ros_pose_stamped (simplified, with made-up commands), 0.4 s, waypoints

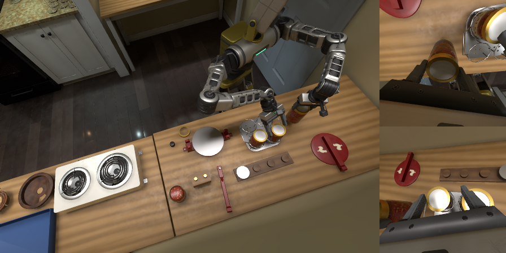R 456 -186 168, 67 2 -75, -5 -100 -8, 86. L 456 -9 184, -12 10 -99, -67 -75 0, 72. Base. Camera 550 -722 1030, -40 20 -89, 59 80 -9
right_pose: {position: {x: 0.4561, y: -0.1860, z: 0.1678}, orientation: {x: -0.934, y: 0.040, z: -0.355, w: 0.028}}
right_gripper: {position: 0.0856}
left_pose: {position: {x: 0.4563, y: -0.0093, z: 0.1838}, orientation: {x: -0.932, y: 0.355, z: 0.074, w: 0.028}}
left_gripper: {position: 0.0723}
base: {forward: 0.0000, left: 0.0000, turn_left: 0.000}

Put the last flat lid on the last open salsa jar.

right_pose: {position: {x: 0.4885, y: -0.3480, z: 0.1551}, orientation: {x: -0.986, y: 0.086, z: -0.140, w: 0.018}}
left_pose: {position: {x: 0.3799, y: -0.1076, z: 0.2277}, orientation: {x: -0.955, y: 0.286, z: 0.073, w: 0.021}}
left_gripper: {position: 0.0601}
